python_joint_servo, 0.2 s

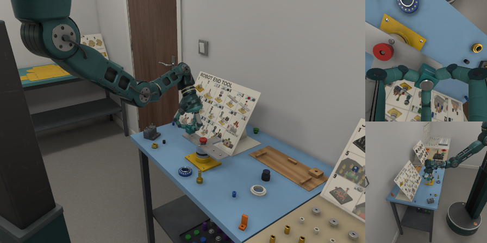R joints 5 43 56 -38 -108 -80, 579 -100 973, 3 3 -100, 40 91 4, 33, tips 0 -21 135, 23 13 137, -23 13 137. Torso joints 789. Base. Camera -353 -639 1529, 76 47 -44, 52 -85 -2
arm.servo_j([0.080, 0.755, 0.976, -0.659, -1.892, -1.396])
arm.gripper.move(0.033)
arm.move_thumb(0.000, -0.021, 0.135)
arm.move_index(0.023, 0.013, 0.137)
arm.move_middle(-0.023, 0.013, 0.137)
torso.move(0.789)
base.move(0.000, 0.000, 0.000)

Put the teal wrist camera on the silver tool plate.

arm.servo_j([0.082, 0.755, 0.977, -0.658, -1.891, -1.398])
arm.gripper.move(0.018)
arm.move_thumb(0.000, -0.017, 0.134)
arm.move_index(0.008, 0.007, 0.128)
arm.move_middle(-0.008, 0.007, 0.128)
